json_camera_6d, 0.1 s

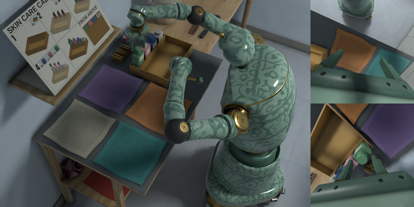R -88 -288 1873, -1 60 80, -89 36 -29, 54. L 100 -21 1647, -1 61 79, -31 75 -58, 110. Base. Camera 1481, 1 -61 -79
{"right": {"position": [-0.088, -0.288, 1.873], "rotation": [0.460, 0.713, -0.529, -0.888, 0.359, -0.287], "gripper": 0.054}, "left": {"position": [0.100, -0.021, 1.647], "rotation": [0.951, 0.248, -0.183, -0.308, 0.754, -0.580], "gripper": 0.110}, "base": [0.000, 0.000, 0.000]}

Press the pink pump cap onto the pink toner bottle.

{"right": {"position": [-0.077, -0.308, 1.868], "rotation": [0.504, 0.721, -0.476, -0.863, 0.393, -0.319], "gripper": 0.054}, "left": {"position": [0.100, -0.021, 1.647], "rotation": [0.951, 0.249, -0.182, -0.308, 0.754, -0.580], "gripper": 0.110}, "base": [0.000, 0.000, 0.000]}
